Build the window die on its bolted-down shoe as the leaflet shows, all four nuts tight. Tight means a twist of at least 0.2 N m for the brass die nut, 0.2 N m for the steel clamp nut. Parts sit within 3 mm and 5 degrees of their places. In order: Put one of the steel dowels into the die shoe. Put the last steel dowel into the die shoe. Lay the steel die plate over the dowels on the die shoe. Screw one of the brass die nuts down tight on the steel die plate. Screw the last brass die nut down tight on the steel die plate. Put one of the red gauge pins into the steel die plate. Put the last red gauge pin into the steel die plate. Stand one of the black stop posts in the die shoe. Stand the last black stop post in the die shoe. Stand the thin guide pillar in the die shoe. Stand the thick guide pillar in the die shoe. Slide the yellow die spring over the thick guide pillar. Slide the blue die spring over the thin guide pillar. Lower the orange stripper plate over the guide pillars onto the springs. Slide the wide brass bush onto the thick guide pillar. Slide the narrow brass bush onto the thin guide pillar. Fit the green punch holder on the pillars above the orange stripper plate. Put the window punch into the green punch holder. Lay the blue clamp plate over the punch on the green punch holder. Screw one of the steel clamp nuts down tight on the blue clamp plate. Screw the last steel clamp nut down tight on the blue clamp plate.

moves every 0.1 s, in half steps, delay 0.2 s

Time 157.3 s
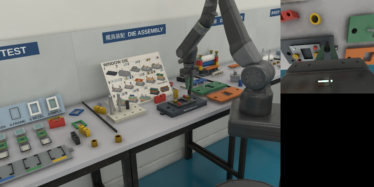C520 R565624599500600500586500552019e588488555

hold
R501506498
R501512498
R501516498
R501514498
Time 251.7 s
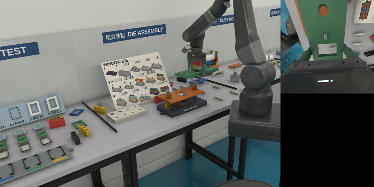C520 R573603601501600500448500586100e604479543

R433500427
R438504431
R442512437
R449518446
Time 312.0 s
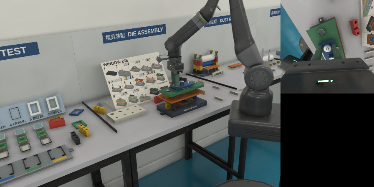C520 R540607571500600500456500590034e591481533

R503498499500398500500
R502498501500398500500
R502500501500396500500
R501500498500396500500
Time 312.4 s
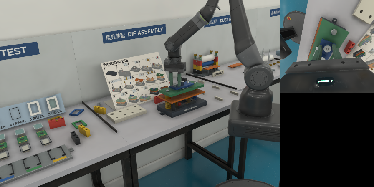C520 R540607571500600500405500532034e591481533

R501500498502398501500
R503498499502398501500
R503498499500420500500
R500498500500462500500
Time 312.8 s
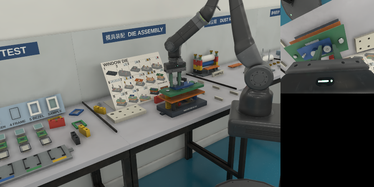C520 R540607570500600500410500456034e591481533

R500500500
hold
R503500499500500500466
hold
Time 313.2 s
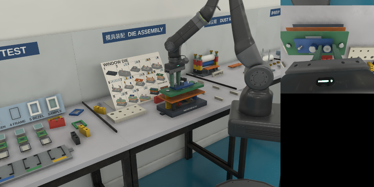C520 R540607570500600500419500441034e591481533

hold
hold
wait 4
R500498500500544500500
R500498500500588500500
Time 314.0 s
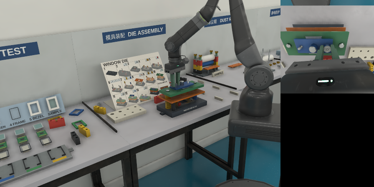C520 R540607570500600500419500441023e591481533

R502498501499602502500
R502498501499602502500
R502498501500602500500
R502498501500602500500
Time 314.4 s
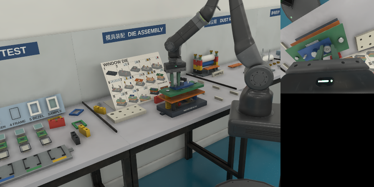C520 R540607570500600500400500499023e591481533

R503498499500604500500
R503498499500604500500
R503498499500602500500
R503498499500602500500
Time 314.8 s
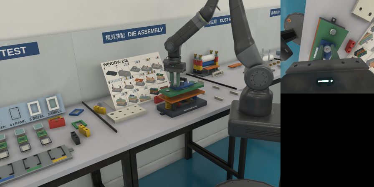C520 R539607570500600500429500570023e591481533

R503498499500604500500
R503498499500604500500
R503498499500602500500
R503498499500602500500
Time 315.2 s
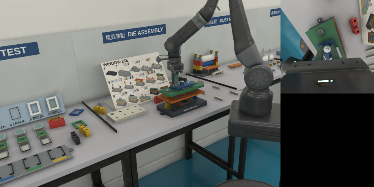C520 R539607571500600500499500600023e591481533

R503498499500602500500
R503498497500604500500
R503498497500604500500
R503498497500602500500
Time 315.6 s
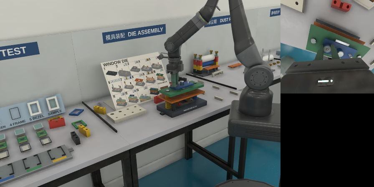C520 R539607571500600500569500572023e591481533

R503498497500602500500
R503498497500604500500
R503498497500604500500
R501498496500602500500
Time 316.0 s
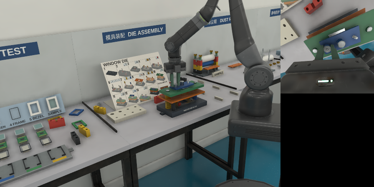C520 R540607571500600500600500502023e591481533

R501498496500602500500
R501498498500602500500
R501498498500602500500
R501498498500604500500
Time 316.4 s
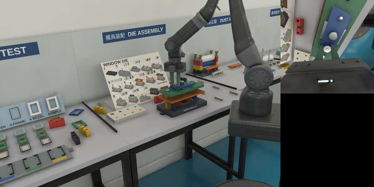C520 R540607571500600500572500431023e591481533

R501498498500604500500
R501498498500596500500
R501498498500558500500
R501498498500520500500
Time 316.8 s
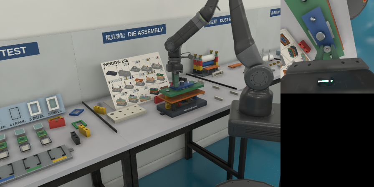C520 R540607571500600500503500400023e591481533

hold
hold
R501498498500500500511
hold
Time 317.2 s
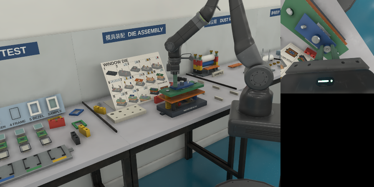C520 R540607571500600500485500401023e591481533

hold
hold
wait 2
R502500501500492500500
R502500501500456500500
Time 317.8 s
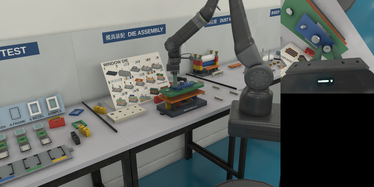C520 R540607570500600500485500401034e591481533

R501498498500418500500
R501498498500402500500
R503498499500398500500
R502500501500396500500
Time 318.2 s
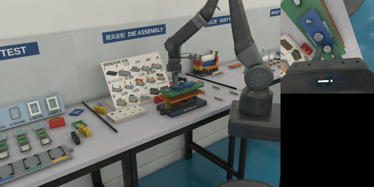C520 R540607570500600500527500404034e591481533

R502500501500396500500
R500500500500398500500
R501498498500398500500
R501498498500396500500
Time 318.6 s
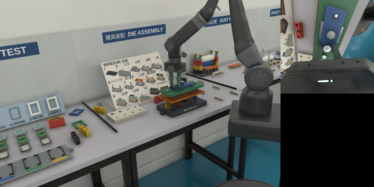C520 R540607571500600500587500451034e591481533

R503498499500396500500
R503500499500398500500
R502500501500398500500
R500500500500398500500
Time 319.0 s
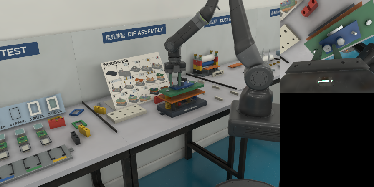C520 R540607570500600500596500527034e591481533

R501498498500396500500
R503498499500396500500
R503498499500398500500
R502500501500398500500
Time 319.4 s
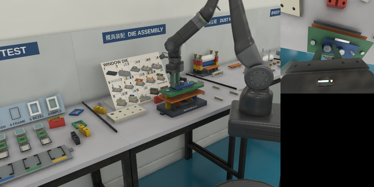C520 R540607570500600500549500587034e591481533

R500500500500396500500
R500500500500396500500
R501498498500398500500
R503498499500398500500
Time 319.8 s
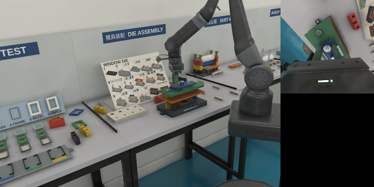C520 R540607571500600500473500596034e591481533

R503498499502398501500
R502500501502398501500
R501500498500396500500
R501498498500396500500
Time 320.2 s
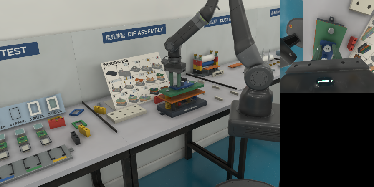C520 R540607570500600500413500549034e591481533

R502498501500398500500
R502500501500398500500
R501500498500404500500
R501498498500440500500
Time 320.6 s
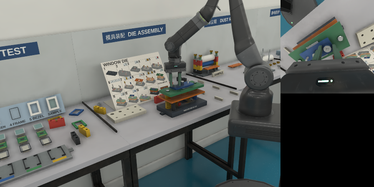C520 R540607571500600500404500473034e591481533

hold
hold
R502500501500500500466
hold
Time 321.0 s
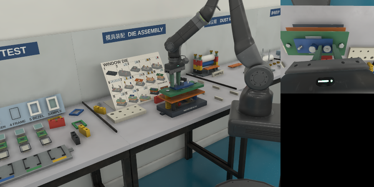C520 R540607570500600500420500441034e591481533

hold
R501498498
hold
hold
hold
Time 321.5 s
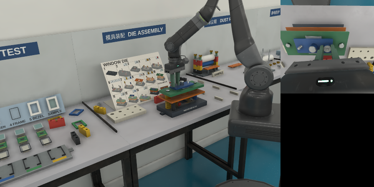C520 R540607571500600500420500441023e591481533

hold
R503498499500542500500
R503498499500586500500
R503498499500600500500
R503498499500602500500
R503498499500602500500
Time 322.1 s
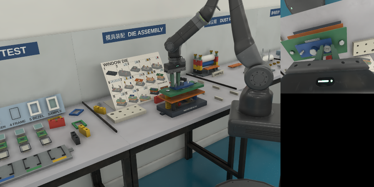C520 R540607571500600500402500478023e591481533

R503498499500602500500
R503498499500602500500
R503498499500602500500
R503498499500600500500
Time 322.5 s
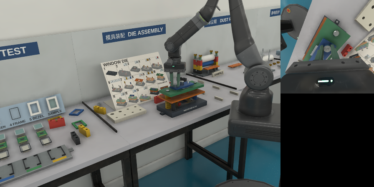C520 R540607571500600500415500553023e591481533

R503498499500600500500
R503498499500602500500
R503498499500602500500
R503498499500602500500
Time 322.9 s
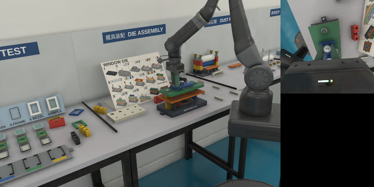C520 R540607571500600500476500597023e591481533

R503498499500602500500
R503498499500602500500
R503498499500602500500
R503498499500602500500
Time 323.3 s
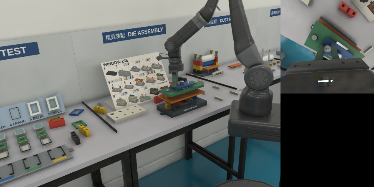C520 R540607571500600500551500586023e591481533

R503498499500600500500
R503498499500600500500
R503498499500594500500
R503498499500560500500
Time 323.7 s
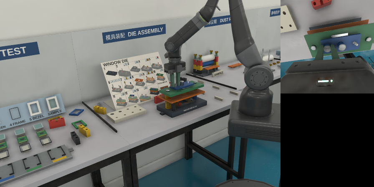C520 R540607571500600500596500527023e591481533

hold
hold
R503498499500500500500
R503498499500500500511
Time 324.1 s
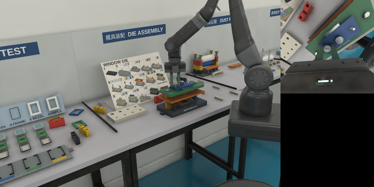C520 R540607571500600500600500491023e591481533

hold
hold
hold
hold
hold
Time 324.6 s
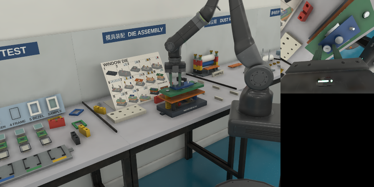C520 R540607571500600500600500491034e591481533

R501470498
R501444498
R503456499
hold
hold
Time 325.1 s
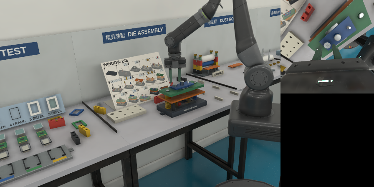C520 R540599570500600500600500491034e596479531

R500500500
B500501500
B503506500
B510514500
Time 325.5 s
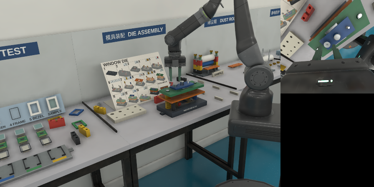C520 R540599570500600500600500491034e596479530

B517524500
B523534500
B527542500
B531547499
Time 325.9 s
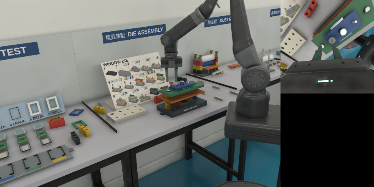C520 R530599564500600500600500491034e586479524

B534551499
B535552500
B535552500
B533550500
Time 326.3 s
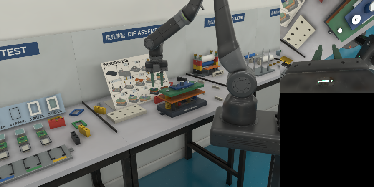C520 R508599550500600500600500491034e564479510

B530545499
B526539500
B521531500
B515522500
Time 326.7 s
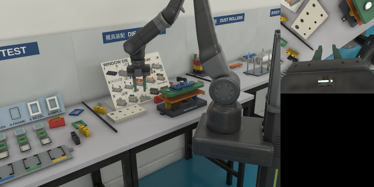C520 R487600536500600500600500491034e544479496

B508512500
hold
hold
hold
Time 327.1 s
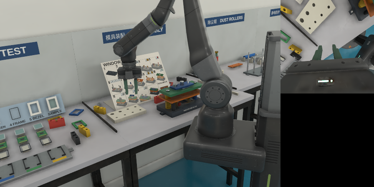C520 R481599532500600500600500491034e537479492

hold
hold
hold
hold
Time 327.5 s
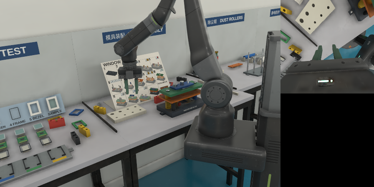C520 R481599533500600500600500491034e537479492

R475492536503508497500
R447484570508516494503
R436484583509518493500
R439484582510520495504
R439482582510520495500
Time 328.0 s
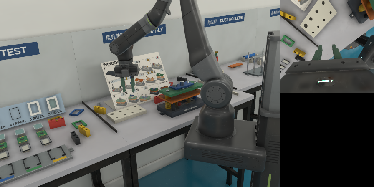C520 R473597542503600504599497483034e529483498

R439480582510518495506
R439482582512518496500
R439482582512518496500
R440482580512518496500
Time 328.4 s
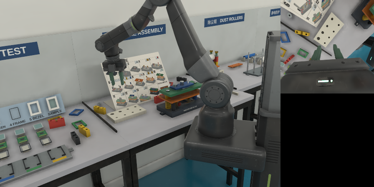C520 R459594561509599510595495469040e516491506

R440482580512518496503
R440482580511518498500
R440482580511518498500
R442486579513518498500
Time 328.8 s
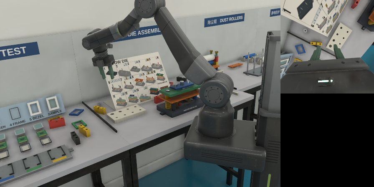C520 R445590579514598517589495455043e503503516

R443494577513516498500
R447512570511514498500
R453530560509512499503
R467546544509510499500
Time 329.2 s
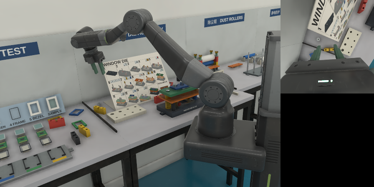C520 R432588596519596523582497443043e490523526

R479554529506506500500
R488558517504504501500
R493558508
R497558501502500501500
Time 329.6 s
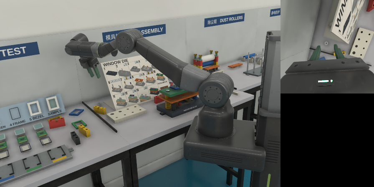C520 R425599606521594526578499438046e483539531

R501558498
R501558498
R501558498
R501556498
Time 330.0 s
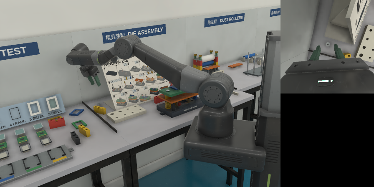C520 R425613606521594527578500437046e481543532

R501556496
R501558498
R503554499
R503544499
